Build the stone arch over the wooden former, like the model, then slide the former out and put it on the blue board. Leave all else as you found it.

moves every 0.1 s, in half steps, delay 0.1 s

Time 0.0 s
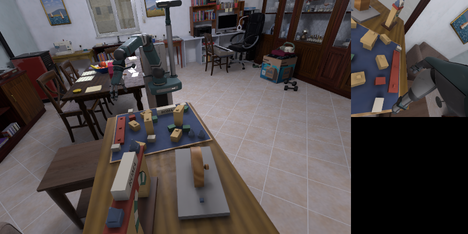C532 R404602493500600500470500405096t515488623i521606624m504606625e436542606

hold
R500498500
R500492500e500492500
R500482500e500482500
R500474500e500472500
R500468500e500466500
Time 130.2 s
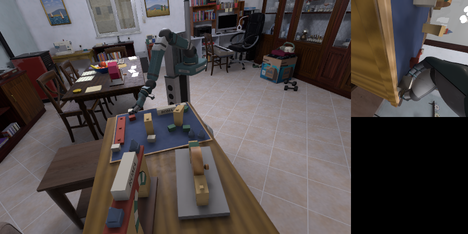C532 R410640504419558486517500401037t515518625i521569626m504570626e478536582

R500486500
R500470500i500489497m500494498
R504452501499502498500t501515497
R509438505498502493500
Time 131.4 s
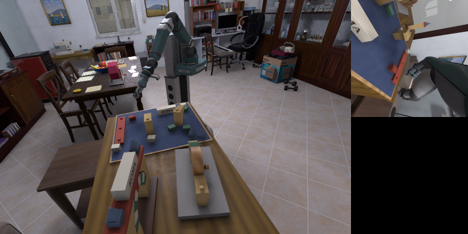C532 R425611510441580491499488401035t515520624i522570625m504571625e492511598

R546448522495518469500
R544450522494518471500
R540454520495518474500
R538456520495518474500
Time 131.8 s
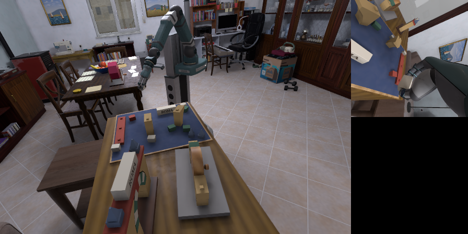C532 R437599516461592494480485403035t515520624i522570625m504571625e501502608

R535460517496516478500
R531464516498514480500
R527470514497514482500
R521474513498512485500
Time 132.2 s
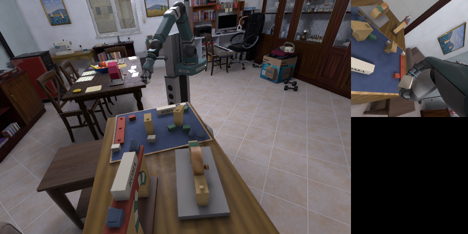C532 R445590520476597495466487407035t515520624i522570625m504571625e506498615

R518480510499508489500t502516497i499489498
R513484506498506491500
R507490504
R502496501501502498500
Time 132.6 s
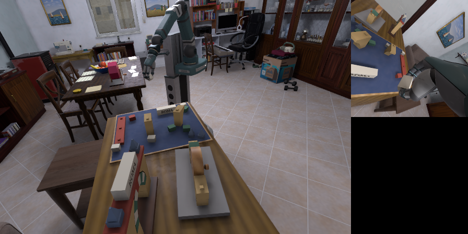C532 R449587522484599495459488410035t516520624i521570626m504570625e508497618

hold
hold
hold
B502500499
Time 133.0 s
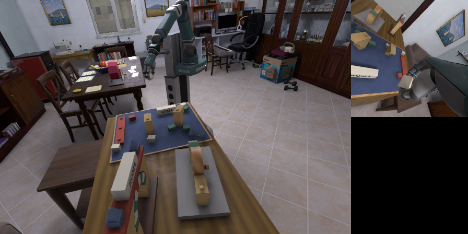C532 R449587522484599495459489410035t516520624i521570626m504570625e508497618

B507500497
B512500494
B517500492
B522500490
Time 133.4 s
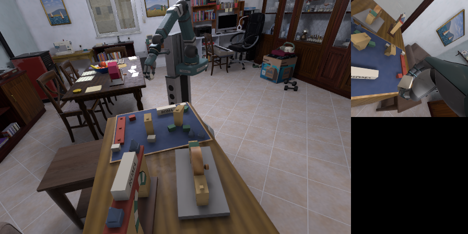C532 R450586520484599496457489410035t516520624i521570626m504570625e511497615

B526500488
B531500486
B536500484
B540499481
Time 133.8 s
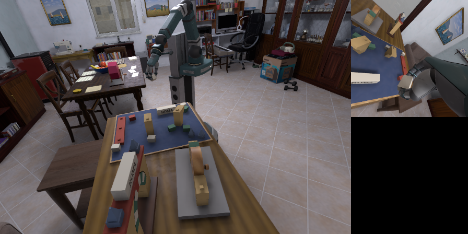C532 R455586516484599496454489412035t516520624i521570626m504570625e518497610

B543499479
R498498502 B548499478
B552499477
B555499474
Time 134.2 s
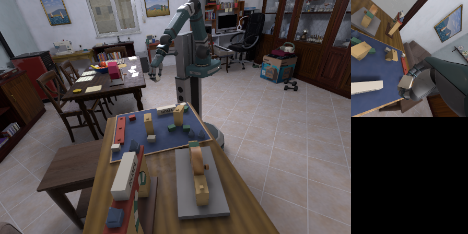C532 R463586506484599497448489416035t516520624i521570626m504570625e534497594

B558498473
B561498471
B563498471
B566498470
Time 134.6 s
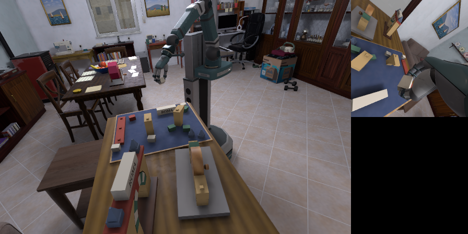C532 R471586495483599499440489420035t516520624i521570626m504570625e550497576

B568498468
B570498467
B572498466
B573498466
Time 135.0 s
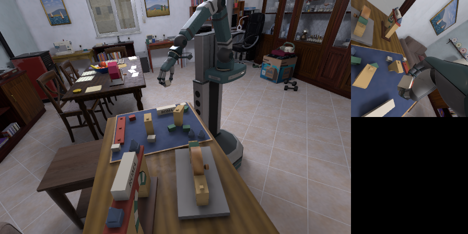C532 R479586483483599500434489426035t516520624i521570626m504570625e562497560

B574497465
B575497465
B575497466
B574498467
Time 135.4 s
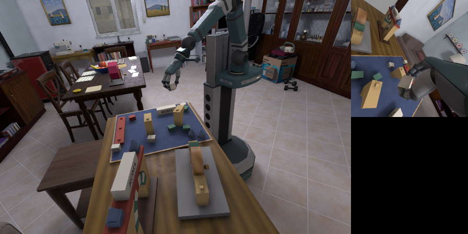C532 R486586467483599502426489434035t516520624i521570626m504570625e578497535

B574498467
B574497466
B573497465
B571498468
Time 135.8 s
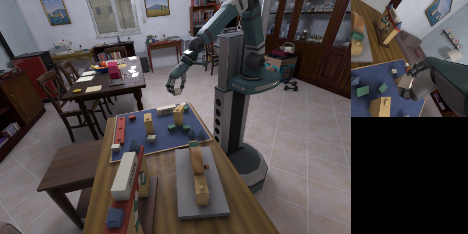C532 R492586451484599504419489442035t516520624i521570626m504570625e590497508

B569498470
B567498468
B565498469
B562498471
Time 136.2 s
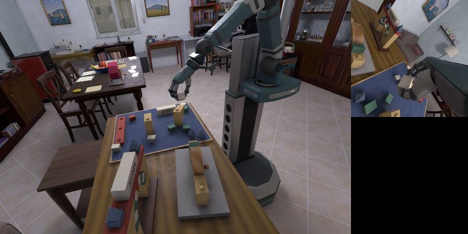C532 R497586434484599505414489450035t516520624i521570626m504570625e600497482

B559498472
B556498474
B553498477
R500500500 B549498478
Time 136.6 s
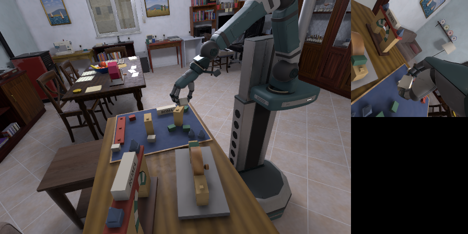C532 R499586419485599507410489458035t516520624i521570626m504570625e606497453

B545499480
B541499483
R500500500 B538499484
B534499485
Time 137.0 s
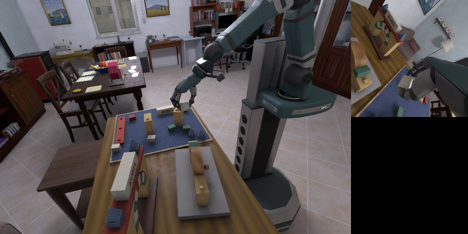C532 R499586410485599508408489463035t516520624i521570626m504570625e609497440

B529499488
B523499491
B518499494
B514500495
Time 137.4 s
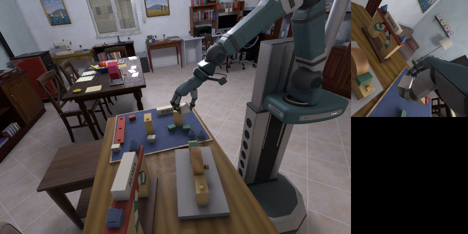C532 R499586404486599508406489467035t516520624i521570626m504570625e610497429

B510500497
B505500497
hold
hold
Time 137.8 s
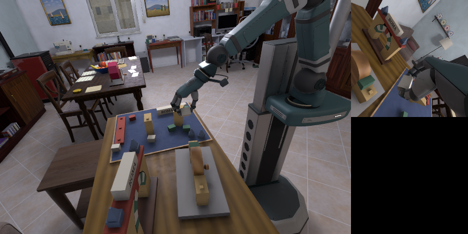C532 R500586401486599508406489467035t516520624i521570626m504570625e610497424

hold
hold
hold
hold
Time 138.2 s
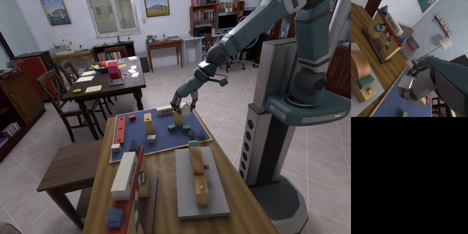C532 R500586401486599508406489468035t516520624i521570626m504570625e610497424

hold
hold
B502500498
B512500491
B527500481
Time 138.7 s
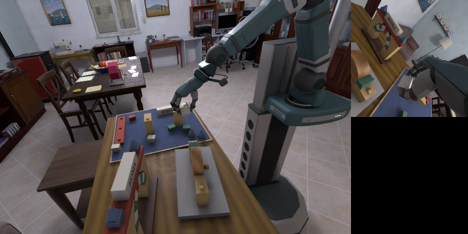C532 R499586402486599508406489468035t516520624i521570626m504570625e610497424

B539499475
R501500494 B540499475
Rt500516497m500495499 B530500482
B513500493
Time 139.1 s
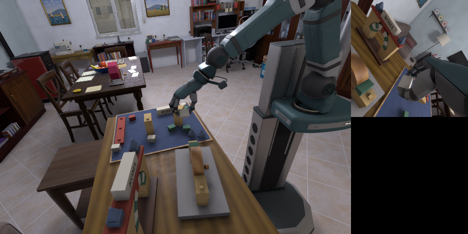C532 R498586396486599510404489476035t516520624i521570626m504570625e610497409

hold
hold
hold
R499500496
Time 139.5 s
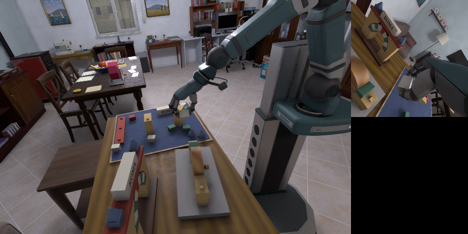C532 R498586396486599510404489476035t515520624i521570626m504571626e610497409

hold
hold
hold
hold
